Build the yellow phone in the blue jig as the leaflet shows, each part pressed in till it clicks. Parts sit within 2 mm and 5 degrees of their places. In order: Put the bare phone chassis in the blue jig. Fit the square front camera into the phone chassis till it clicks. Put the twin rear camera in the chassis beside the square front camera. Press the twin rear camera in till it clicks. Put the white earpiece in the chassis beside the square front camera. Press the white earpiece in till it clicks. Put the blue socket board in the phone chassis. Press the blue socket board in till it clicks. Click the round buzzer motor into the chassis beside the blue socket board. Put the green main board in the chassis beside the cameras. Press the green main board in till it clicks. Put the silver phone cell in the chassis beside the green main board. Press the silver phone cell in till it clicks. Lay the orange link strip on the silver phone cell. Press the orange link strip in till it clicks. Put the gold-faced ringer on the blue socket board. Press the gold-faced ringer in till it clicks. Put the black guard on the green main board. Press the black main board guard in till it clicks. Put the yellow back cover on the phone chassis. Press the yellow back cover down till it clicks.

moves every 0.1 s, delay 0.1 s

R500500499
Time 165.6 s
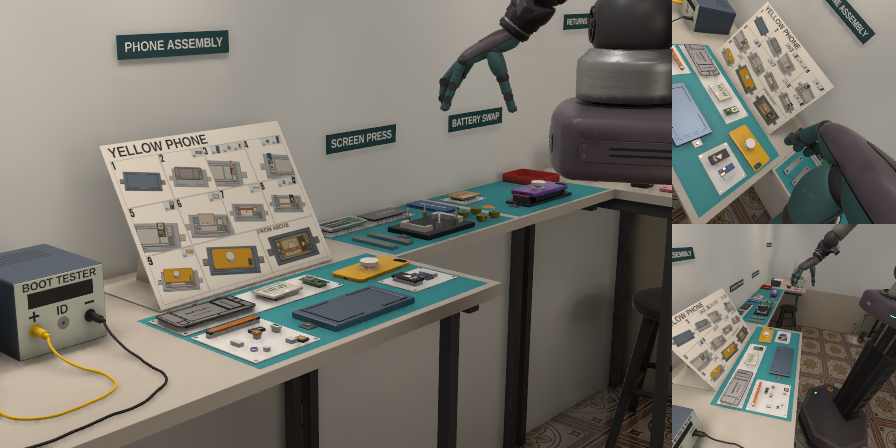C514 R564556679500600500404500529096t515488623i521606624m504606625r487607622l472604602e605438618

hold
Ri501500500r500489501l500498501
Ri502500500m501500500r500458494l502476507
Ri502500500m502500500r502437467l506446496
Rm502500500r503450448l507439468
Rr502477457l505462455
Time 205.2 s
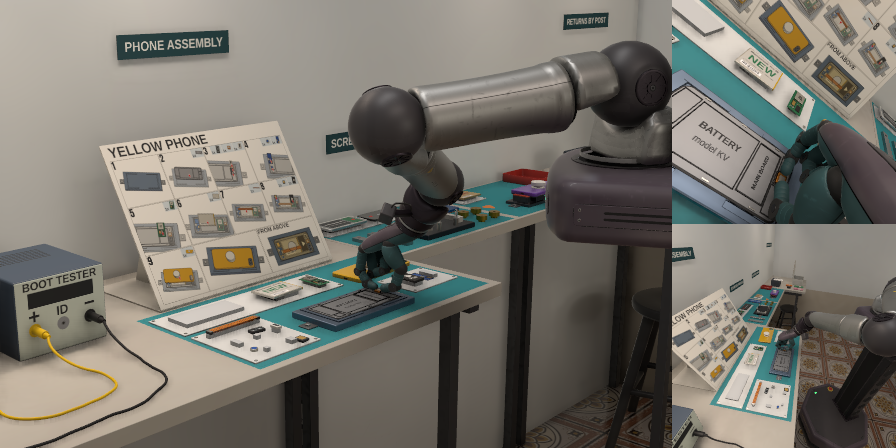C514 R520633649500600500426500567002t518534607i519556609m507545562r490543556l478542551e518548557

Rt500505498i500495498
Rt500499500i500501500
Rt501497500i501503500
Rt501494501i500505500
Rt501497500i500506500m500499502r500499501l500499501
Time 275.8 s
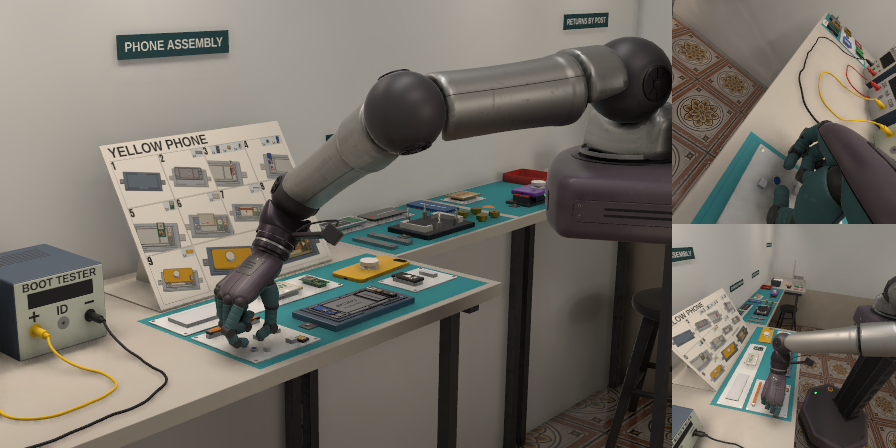C514 R470634589500600501432500427009t517530606i518564608m506543574r490540566l479539560e523542543

Re500506501
hold
hold
hold
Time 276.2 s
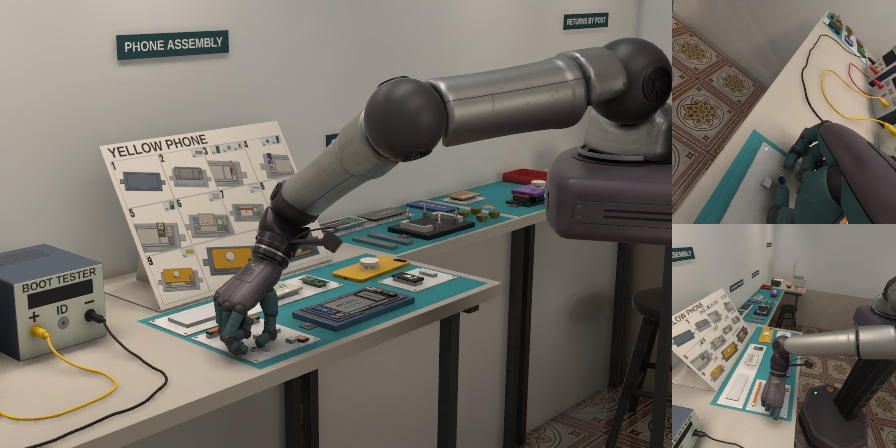C514 R470637589500600500432500427009t517530606i518564608m506543574r490540566l479539560e523544544

hold
Rt500505500i500495500
hold
Ri501495500
Ri501495500
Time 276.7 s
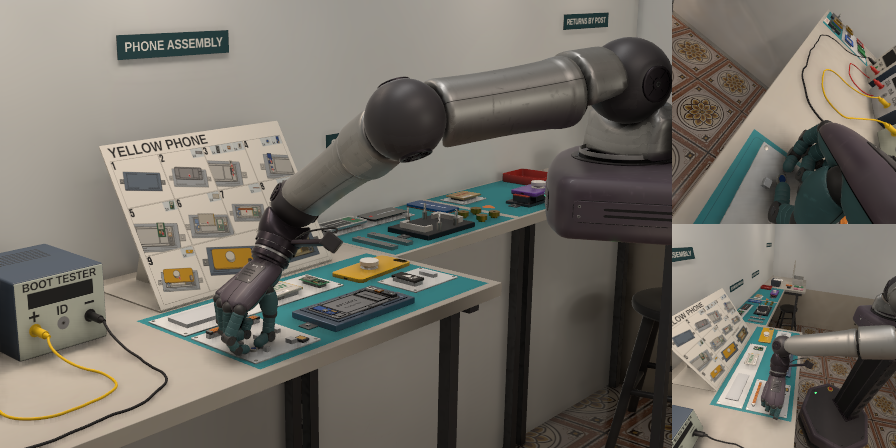C514 R470637589500600501432500427003t517534606i518560608m506543574r490540566l479539560e523544544

Ri501495500
Rt500501500i500495500
Rt501499499i500499498l500500499
R502500501t501501499i500498498m500500497r500500497l500500497
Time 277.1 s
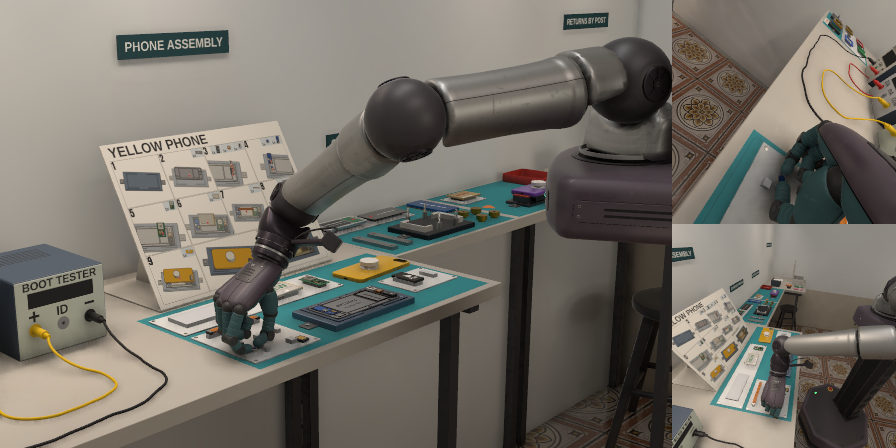C514 R470637589500600500432500427001t517534607i519556609m506543574r490540566l479539560e523544544

hold
Rt500504499i500498500m500500497r500500497
Rt500503499m500500497r500500497l501501498
Rm500500497l501501498
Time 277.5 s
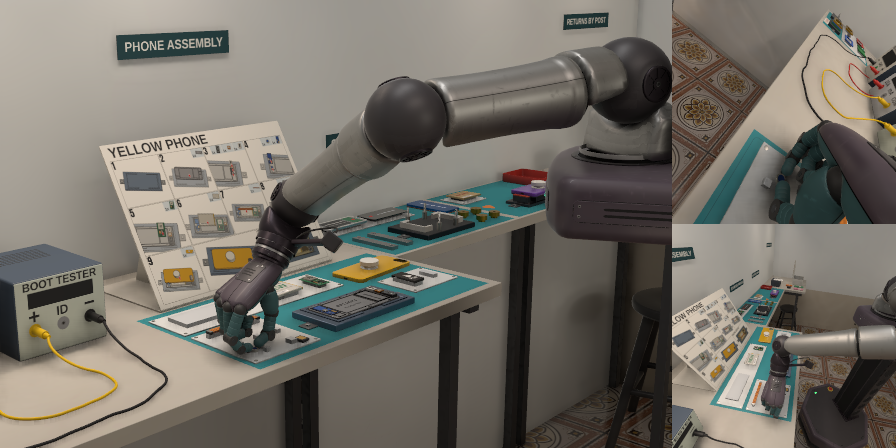C514 R470637589500600501432500427001t517534606i519556607m506543571r490540563l478539557e523544544

Rm500500497r500501498l501501498
Rr500501498l500501498
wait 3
R501498501
R504491503
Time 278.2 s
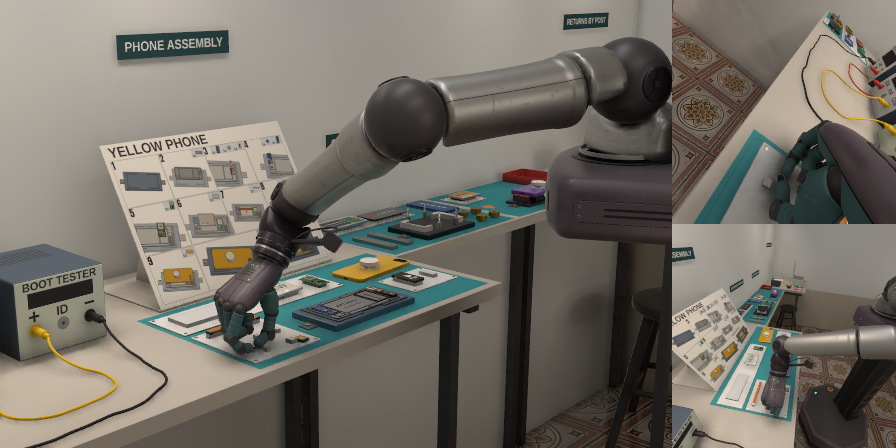C514 R470637589500600500432500427000t517534606i519556608m506543567r490541560l479541554e523544544

R508484507
R518478517t500503499i501496499m500501499r500501499
R529476528e496490507
R539478539e493495515
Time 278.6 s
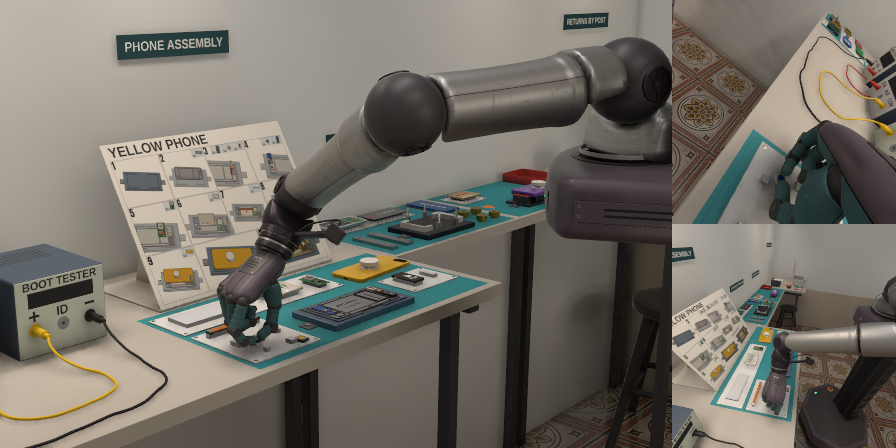C514 R472633590500600501432500427000t517535606i519556608m506544567r490541559l479541554e523542544

R547482546e491500521
R551489550499501499500e489505527
R552494551
R550501548
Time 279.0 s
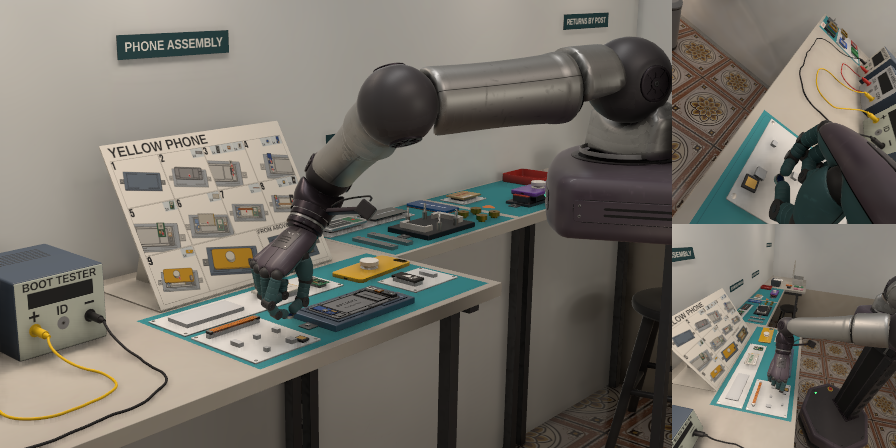C514 R484627603500600501432500427001t517534606i519556609m506544566r490542559l479541554e521540549

R544506543500501500500e490513535
R535511533e493515529
R525514524e496516521
R515512514
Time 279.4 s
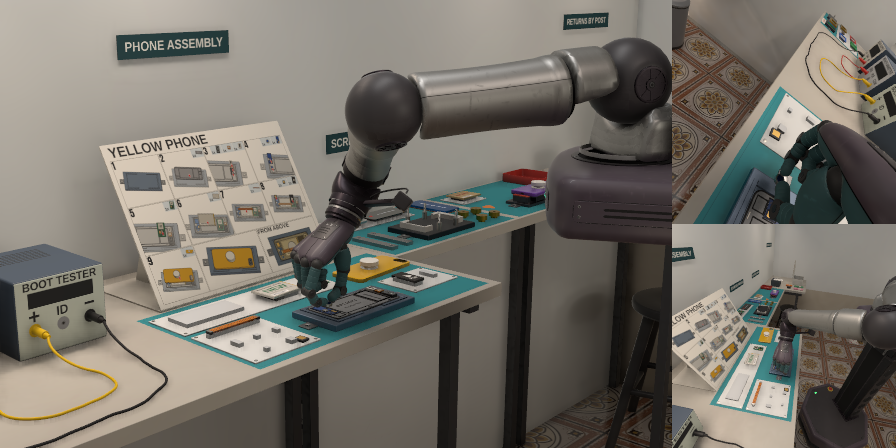C514 R498628617500600500431500428001t517534606i519556609m506544566r490542559l479541554e517544559

hold
hold
hold
hold
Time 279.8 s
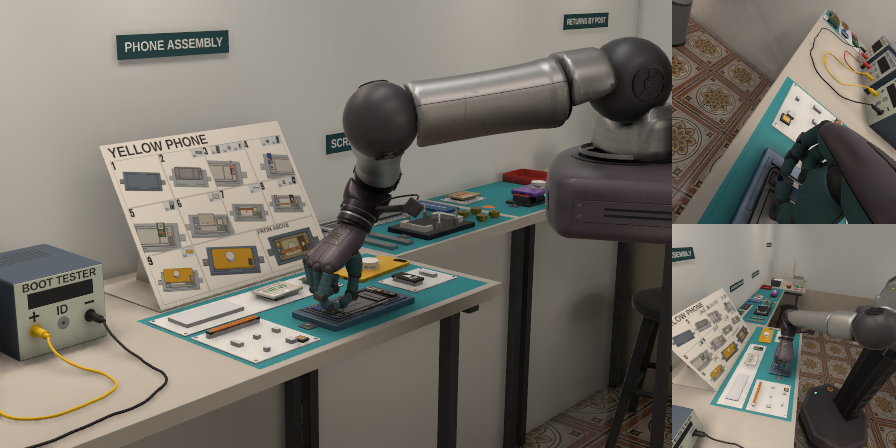C514 R502631621500600500431500428001t517534606i519556609m506544566r490542559l479541554e517547563

R500503500
R499506499
hold
hold
hold
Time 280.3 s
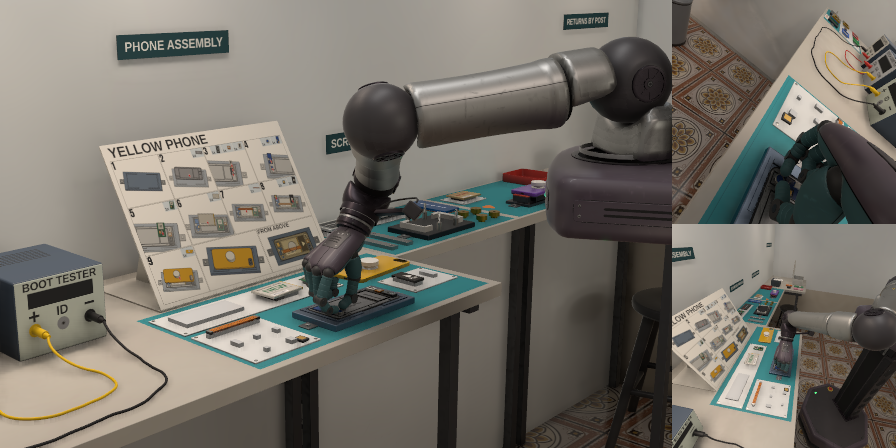C514 R501633620500600500431500428001t517534606i519555609m506544566r490542559l479541554e517547563

R501502500
R501504500
R501505500
R501506500
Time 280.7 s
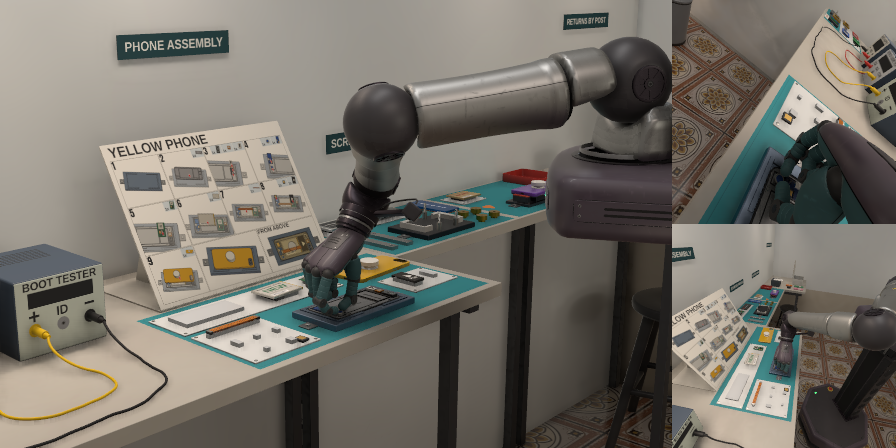C514 R501633620500600500431500428001t517534606i519555608m506544566r490542559l479541554e517547563

hold
hold
hold
R501506500t501508496i501494497r500500501
